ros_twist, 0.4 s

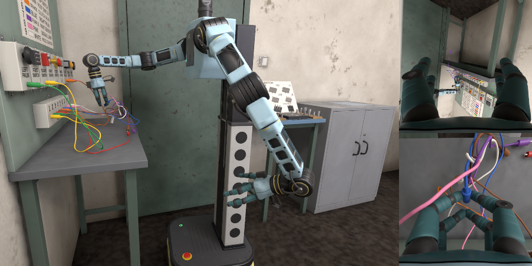R 541 -251 955, -19 -3 -98, -14 99 0, 8, tips 19 -10 129, 19 14 130, -19 5 128, -19 -5 128. L 3 365 724, 64 -67 -39, 68 72 -12, 112, tips 19 66 131, 19 -66 131, -19 -66 131, -19 66 131. Base. Camera 290 1053 1101, -20 -95 -24, -98 20 2

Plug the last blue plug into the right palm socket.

right_twist: {linear: {x: 0.000, y: 0.000, z: 0.001}, angular: {x: 0.00, y: 0.00, z: 0.00}}
right_gripper: {position: 0.000}
right_thumb: {thumb_x: 0.000, thumb_y: 0.000, thumb_z: 0.000}
right_index: {index_x: 0.000, index_y: 0.000, index_z: 0.000}
right_middle: {middle_x: 0.000, middle_y: 0.000, middle_z: 0.000}
right_ring: {ring_x: 0.000, ring_y: 0.000, ring_z: 0.000}
left_twist: {linear: {x: 0.000, y: 0.000, z: 0.000}, angular: {x: 0.00, y: 0.00, z: 0.00}}
left_gripper: {position: 0.112}
left_thumb: {thumb_x: 0.000, thumb_y: 0.000, thumb_z: 0.000}
left_index: {index_x: 0.000, index_y: 0.000, index_z: 0.000}
left_middle: {middle_x: 0.000, middle_y: 0.000, middle_z: 0.000}
left_ring: {ring_x: 0.000, ring_y: 0.000, ring_z: 0.000}
cmd_vel: {linear: {x: 0.000, y: 0.000}, angular: {z: 0.000}}
